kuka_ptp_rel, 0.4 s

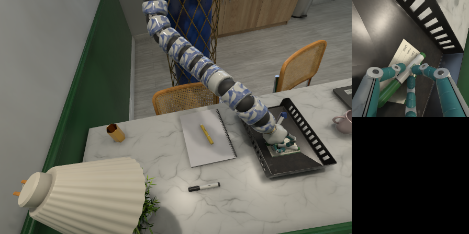R joints 15 14 -25 11 -3 -24 8, 841 243 27, 26 60 -76, 95 1 33, 18, tips 0 -19 146, 10 6 143, -16 11 145. Torso joints 532. Camera 1083 -193 748, -57 -3 -82, 14 98 -13

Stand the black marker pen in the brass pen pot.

PTP_REL {A1 -0.06, A2 0.10, A3 -0.03, A4 -0.04, A5 0.03, A6 0.00, A7 0.26}
GRIP(32.1)
SET_thumb({thumb_x 0.0, thumb_y -2.8, thumb_z 1.0})
SET_index({index_x 9.4, index_y 6.0, index_z 3.8})
SET_middle({middle_x -3.8, middle_y 0.6, middle_z 1.0})
